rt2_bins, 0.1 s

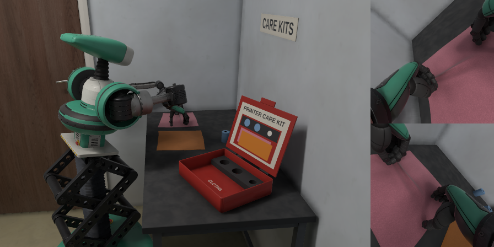R 566 106 15, 1 0 -100, 98 -21 0, 69, tips 15 4 125, 21 89 125, 4 89 125, -12 90 122, -27 92 108. L 659 265 14, 1 0 -100, -88 47 -1, 0, tips 19 -43 123, 21 -52 120, 4 -54 118, -12 -49 114, -26 -53 109. Base. Camera -413 -1364 716, 53 76 -37, 82 -58 0

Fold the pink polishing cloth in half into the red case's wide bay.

0 128 128 128 128 128 128 89 128 132 128 128 126 128 127 127 128 128 126 128 128 126 128 128 128 128 128 128 128 255 128 128 128 128 128 128 128 131 127 128 130 127 129 129 126 128 128 128
